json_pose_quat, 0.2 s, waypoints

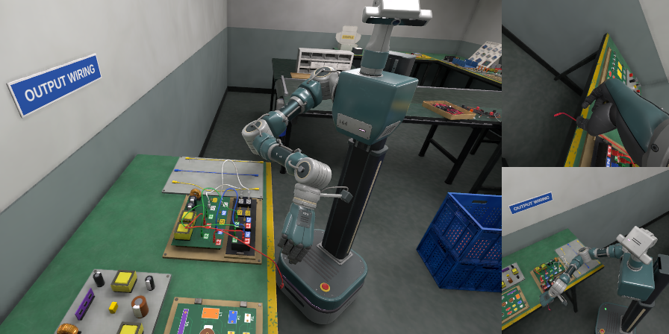R 541 176 854, 14 -18 -97, 70 71 -3, 8, tips 15 31 124, 15 64 125, 7 43 74, -10 40 66, -22 39 59. Base. Camera 942 457 1425, -55 -64 -54, -78 62 5
{"arm": {"position": [0.541, 0.176, 0.854], "rotation": [0.101, 0.376, 0.919, -0.057], "gripper": 0.008, "thumb": [0.015, 0.031, 0.124], "index": [0.015, 0.064, 0.125], "middle": [0.007, 0.043, 0.074], "ring": [-0.010, 0.040, 0.066], "little": [-0.022, 0.039, 0.059]}, "base": [0.000, 0.000, 0.000]}

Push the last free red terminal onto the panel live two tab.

{"arm": {"position": [0.542, 0.183, 0.829], "rotation": [0.147, 0.407, 0.896, -0.100], "gripper": 0.006, "thumb": [0.015, 0.030, 0.124], "index": [0.015, 0.063, 0.125], "middle": [0.006, 0.043, 0.074], "ring": [-0.010, 0.040, 0.067], "little": [-0.021, 0.039, 0.059]}}
